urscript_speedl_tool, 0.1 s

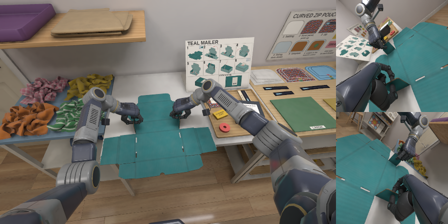R 57 624 500, -7 100 5, -100 -7 1, 0, tips 17 40 105, 19 58 107, 6 45 62, -10 43 56, -22 41 51. L -166 623 473, 5 100 7, -97 7 -25, 0, tips 19 -36 106, 23 -52 108, 7 -45 63, -10 -43 55, -22 -42 51. Base. Head -7 49. Camera 1488, 0 75 66, 100 0 0

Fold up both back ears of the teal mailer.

speedl(in_tool([0.000, 0.000, 0.000, 0.00, 0.00, 0.00]), a=5) # right
rq_move(244) # right
set_thumb([0.003, -0.044, 0.005]) # right
set_index([-0.002, 0.039, 0.000]) # right
set_middle([0.000, -0.005, 0.020]) # right
set_ring([0.001, -0.006, 0.011]) # right
set_little([0.000, 0.000, 0.000]) # right
speedl(in_tool([0.000, 0.000, 0.000, 0.00, 0.00, 0.00]), a=5) # left
rq_move(240) # left
set_thumb([-0.003, 0.039, -0.004]) # left
set_index([0.005, -0.057, 0.000]) # left
set_middle([0.000, 0.006, 0.016]) # left
set_ring([0.000, 0.000, 0.000]) # left
set_little([0.000, 0.000, 0.000]) # left
set_base([0.000, 0.000, 0.00])
set_head([0.00, 0.00])
